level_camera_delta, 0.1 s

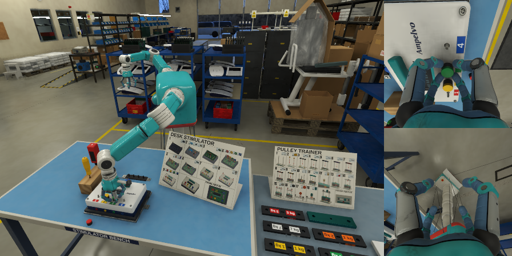R -536 478 1739, 1 100 0, 99 -1 15, 72, tips 0 -43 123, 43 0 123, 0 43 123, -43 0 123. L -372 719 720, -2 100 1, 52 2 -85, 27, tips 0 21 121, 20 0 121, 0 -20 121, -20 0 121. Base. Camera 800, -1 45 89, 100 2 0

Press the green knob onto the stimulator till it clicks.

R500500500500500500499t500500499i500500499m500501500r500500500 L500495501500500500510t500504502i506500502m500495502r495500502 B500500500
